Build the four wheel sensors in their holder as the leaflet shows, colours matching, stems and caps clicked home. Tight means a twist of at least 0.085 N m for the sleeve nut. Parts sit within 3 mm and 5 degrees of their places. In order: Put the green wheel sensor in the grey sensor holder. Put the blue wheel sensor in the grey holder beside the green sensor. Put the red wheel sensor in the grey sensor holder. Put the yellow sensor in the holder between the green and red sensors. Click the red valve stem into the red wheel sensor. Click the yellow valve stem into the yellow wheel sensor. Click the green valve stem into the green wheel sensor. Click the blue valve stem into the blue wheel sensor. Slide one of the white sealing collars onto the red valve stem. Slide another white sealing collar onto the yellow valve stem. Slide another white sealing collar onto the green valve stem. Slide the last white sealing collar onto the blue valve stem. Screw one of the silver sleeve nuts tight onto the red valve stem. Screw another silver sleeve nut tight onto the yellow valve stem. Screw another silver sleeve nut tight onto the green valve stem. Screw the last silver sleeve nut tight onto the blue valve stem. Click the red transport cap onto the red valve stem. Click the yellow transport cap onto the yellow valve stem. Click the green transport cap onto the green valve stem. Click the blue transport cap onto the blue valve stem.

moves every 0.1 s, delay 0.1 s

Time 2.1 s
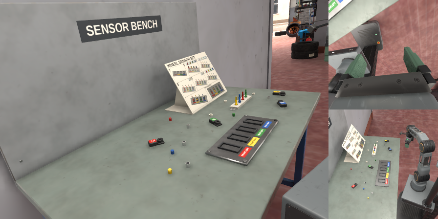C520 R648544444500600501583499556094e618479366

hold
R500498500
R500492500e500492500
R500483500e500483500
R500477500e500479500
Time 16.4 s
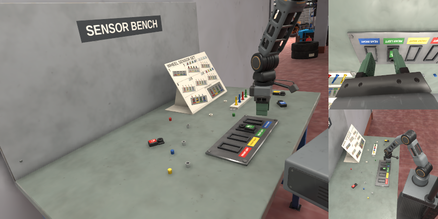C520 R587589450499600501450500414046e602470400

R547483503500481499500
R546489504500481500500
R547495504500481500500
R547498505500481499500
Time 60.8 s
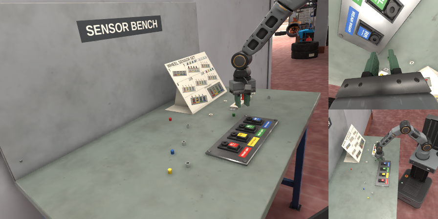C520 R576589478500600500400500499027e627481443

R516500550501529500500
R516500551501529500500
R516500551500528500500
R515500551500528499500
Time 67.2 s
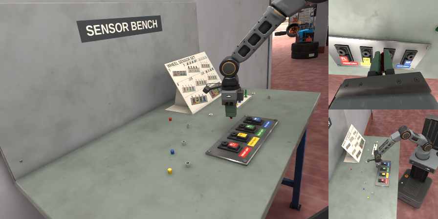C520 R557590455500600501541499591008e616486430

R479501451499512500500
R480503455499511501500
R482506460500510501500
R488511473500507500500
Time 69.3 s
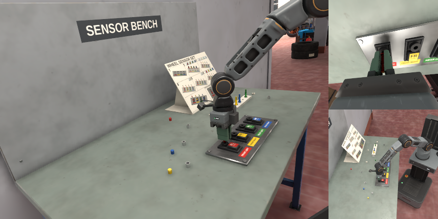C520 R541598423499600500565501576008e607495416

R500505500
R500506500
R500506500
R500506500
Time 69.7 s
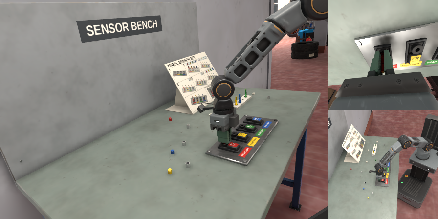C520 R541600423500600500565501576008e606497417

R500509500
R500511500
R500513500
R499501500
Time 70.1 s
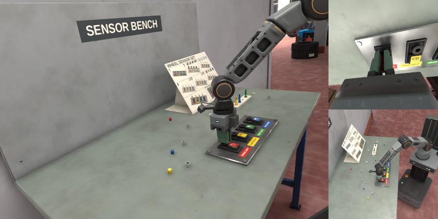C520 R541600423499600500565501576008e606497417

R499500500
hold
hold
hold
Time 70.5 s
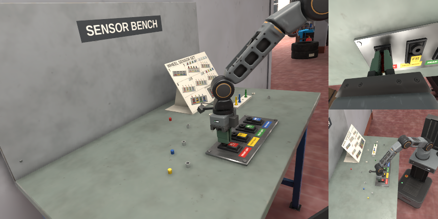C520 R541601423500600500565500576008e606497417

hold
R500500500500500501510
hold
hold
hold
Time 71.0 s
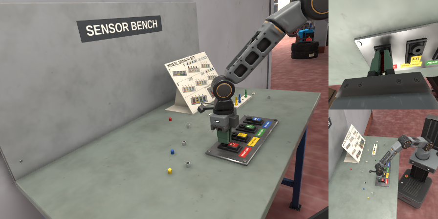C520 R541601423499600500565501576008e606496417

hold
hold
hold
hold
hold
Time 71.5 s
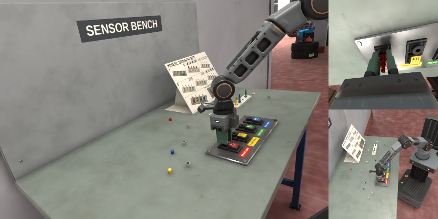C520 R541601423499600500565501576018e606496417

hold
R500497500
R500491500500500500509
R500478501
R501467503
R505465511
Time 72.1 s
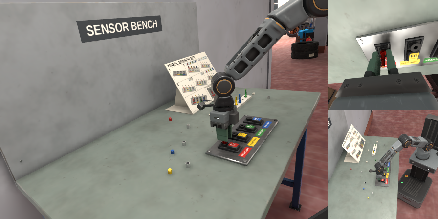C520 R541596423499600500565501576018e608493416

R509471522
R512483535
R516494545500500499500
R518499550
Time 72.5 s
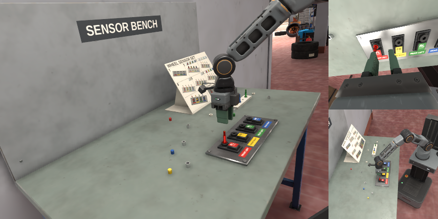C520 R545583433499600500565501576027e614485420

R519500551
R520500551
R519500551
R518500551
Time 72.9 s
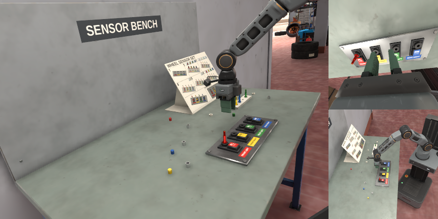C520 R553583452499600499565501576027e619483431

R518500551
R519500551
R519501551
R519502551
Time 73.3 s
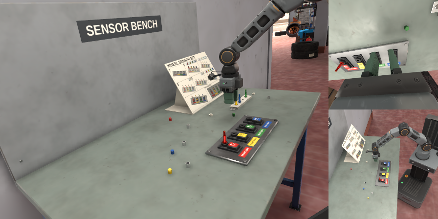C520 R562583475499600500565501576027e623484442

R519503551
R519506550
R518508550
R518509549
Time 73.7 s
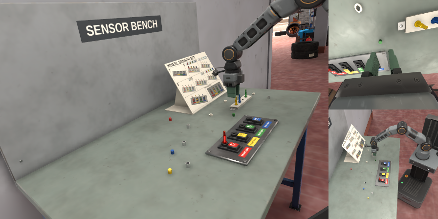C520 R573585500500600500565500576027e627489453

R517510547
R514512538
R510512526
R505509514
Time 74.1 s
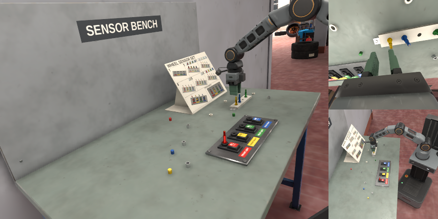C520 R581589519500600500565500576027e630499464

R501505505
R500502501
hold
hold
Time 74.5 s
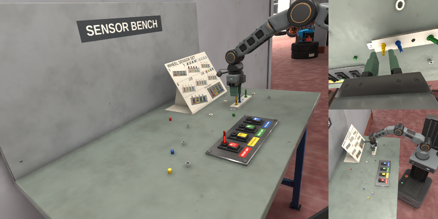C520 R583592524500600500565500576027e630503466

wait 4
R500501500
R500503500
R500508500
R501514499
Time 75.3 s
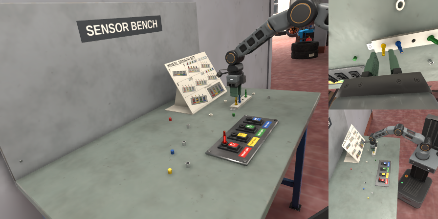C520 R583593524500600500565500576027e630503466

R501518499
R500519500
R500518500
R500515500
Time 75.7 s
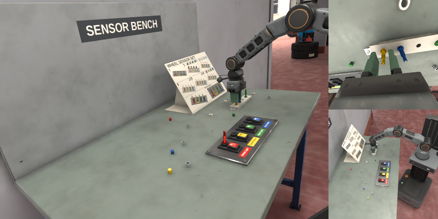C520 R583601524500600500565500576027e629507467

R500510500
R500504500
R500501500
hold
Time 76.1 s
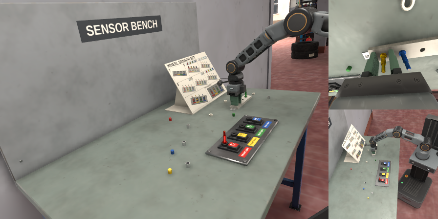C520 R583605524500600500565500576027e628510468

R500500500500499501473
hold
R500500500500500500500
hold
hold
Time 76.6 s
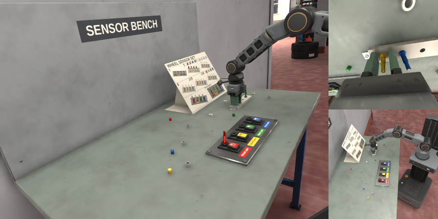C520 R583605524499600500564500577024e629510468

hold
hold
hold
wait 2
R500497500
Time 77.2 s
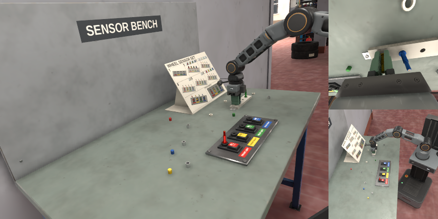C520 R583605524499600500564500577008e629510468

R500492499
R500482497
R498473493
R494473482
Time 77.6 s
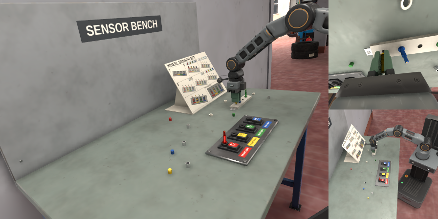C520 R583599523499600500564500576008e629507467

R491479469
R488487459
R486493453
R485497450
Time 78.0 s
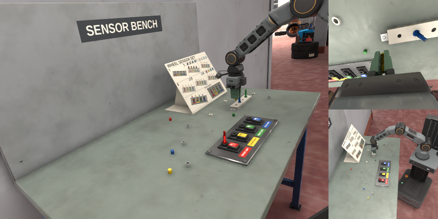C520 R578591508499600501564500577008e628495459

R485498450
R486499450500501500500
R486499450
R485500450
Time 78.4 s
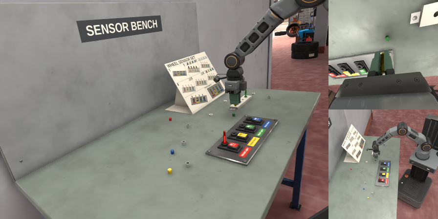C520 R570590486499600501565500576008e624488448

R485500451
R486500451
R485500451
R485500450
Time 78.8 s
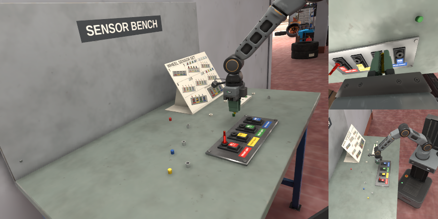C520 R563590464499600501565500576008e621484438

R486501451
R487503455
R489507462
R493511476
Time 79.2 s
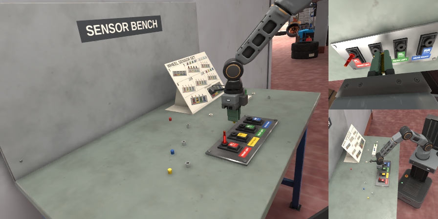C520 R556591443499600501565500576008e617484427

R496514488500500500500
R498511496
R500506499
hold
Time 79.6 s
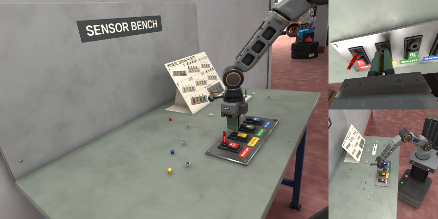C520 R554597438499600501565500576008e613487424

hold
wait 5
R500501500
R500501501
R500502501499499500500
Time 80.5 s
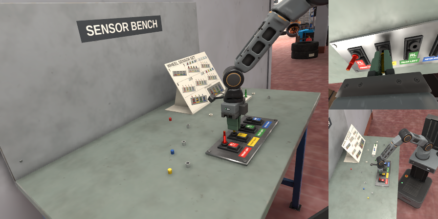C520 R554597439499600501565500576008e613487424

R500504500
R500505500
R500506500
R500506500
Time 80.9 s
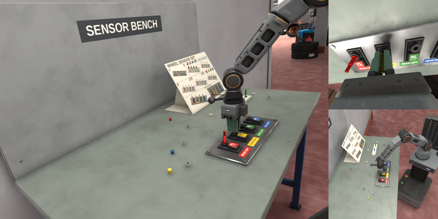C520 R554599439499600500564501576008e613488425

R500505500
R500505500
R500505500
R500507500
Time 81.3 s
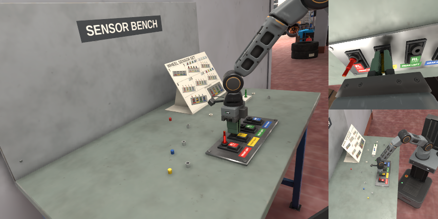C520 R554601439499600500564501576008e612490425

R500509500
R500511500
R500514500
R499500500
